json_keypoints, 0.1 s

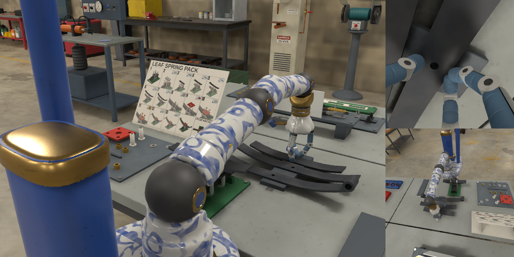R 731 19 893, 6 -2 -100, 100 -5 6, 20, tips 0 -42 144, 5 4 146, -4 4 147. Base. Camera -364 -373 1441, 73 57 -38, 61 -79 -2
{"arm": {"points": [723.7, 21.2, 1012.4, 710.7, 20.2, 891.5, 750.5, 18.3, 893.8], "thumb": [0.0, -42.2, 144.2], "index": [4.7, 3.9, 145.8], "middle": [-4.1, 3.7, 146.8]}, "base": [0.0, 0.0, 0.000]}

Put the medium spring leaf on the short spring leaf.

{"arm": {"points": [723.2, 21.9, 1024.0, 700.2, 21.5, 902.0, 763.2, 18.5, 906.6], "thumb": [0.0, -0.2, 126.5], "index": [-37.1, -21.2, 89.4], "middle": [40.0, -22.8, 84.5]}, "base": [0.0, 0.1, 0.000]}
